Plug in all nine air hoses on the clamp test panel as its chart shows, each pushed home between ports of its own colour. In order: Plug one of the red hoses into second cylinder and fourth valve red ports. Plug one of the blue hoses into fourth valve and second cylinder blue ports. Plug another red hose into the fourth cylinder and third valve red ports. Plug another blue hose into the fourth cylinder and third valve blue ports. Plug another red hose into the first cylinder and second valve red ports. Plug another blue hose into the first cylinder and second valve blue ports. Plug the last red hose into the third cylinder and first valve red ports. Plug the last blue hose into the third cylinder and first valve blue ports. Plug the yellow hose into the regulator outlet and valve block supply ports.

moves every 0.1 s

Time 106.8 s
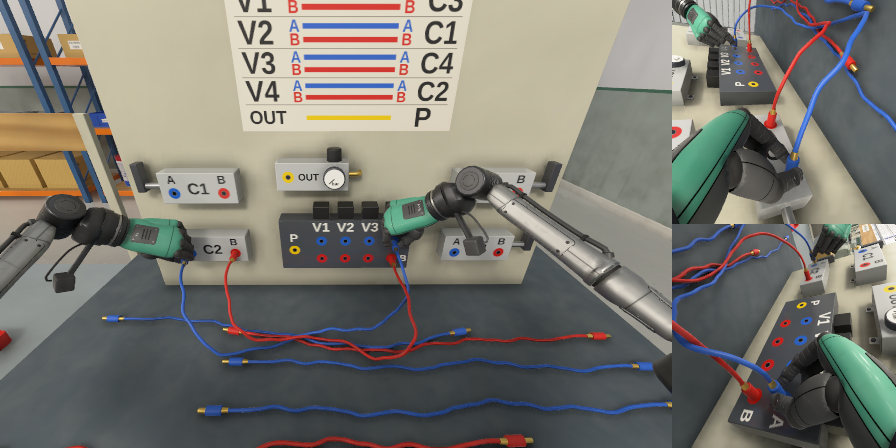C527 R531583383500585553400499503001t515535624i516558626m506545563r490544555l478542550e589560287 L415591381502575566400500504002t521466624i516443627m507455563r490456556l477458551e396569272 E500522

hold
hold
L500500495t497481493
L500500491e491500490
L500499493
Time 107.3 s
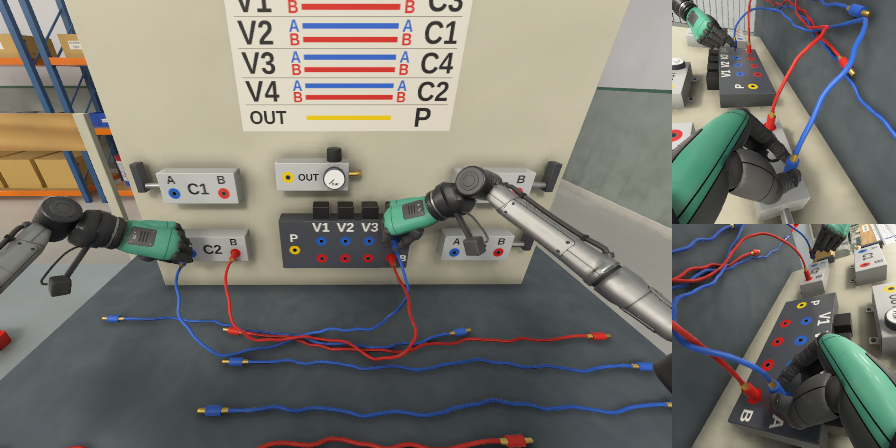C527 R531583383500585553400499503001t515536624i516558626m506545563r490544555l478542550e589560286 L415591378502575567400499503002t518466624i515442627m507455563r490456556l477458551e394570270 E500522

L500499497
hold
hold
L502502505494500500500
L503504509490500500500
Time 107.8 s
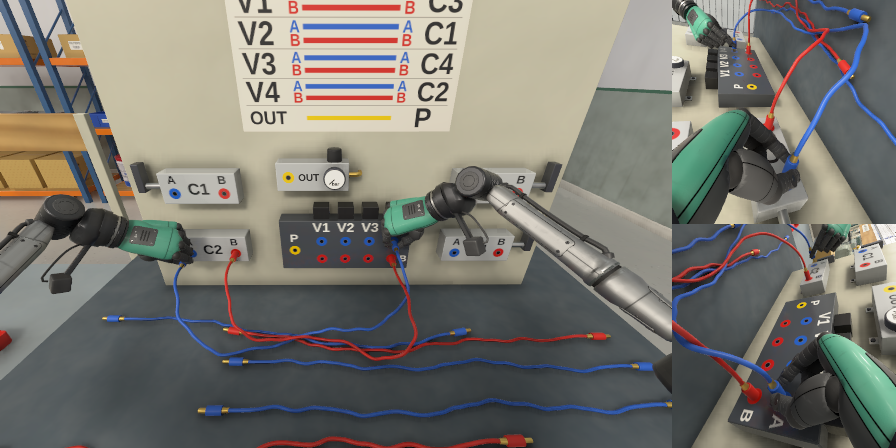C527 R531583383500585553400499503001t515536624i516558626m506545563r490544555l478542550e590560287 L415592379502578562400500504002t517466624i515442627m507455563r490456556l477458551e395569271 E500522

L503503510492500501500t500480493i504523491
L502501507t500481494i504522492
L501499505t500482494i504521492
L500499504
L500500504t502479492i499523490
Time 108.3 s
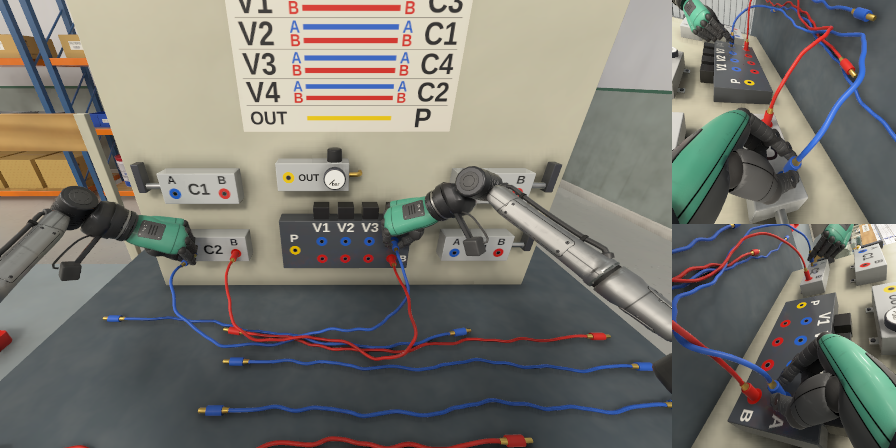C527 R531583383500585553400499503001t515536624i516558626m506545563r490544555l478542550e589560287 L415593382501581558400499504002t516466624i523443627m507455563r490456556l477458551e399565278 E500522

Rt506532484i507466482 L501500503t503476490i498526488
Rt505525489i505473487m500500499 Lt504472488i500530486
Rt504518493i504480492r500500499 Lt504469486i504533483
Rt504522491i504476489 Lt505466483i506536480
Rt503518494i501481492 Lt504464482i507539478
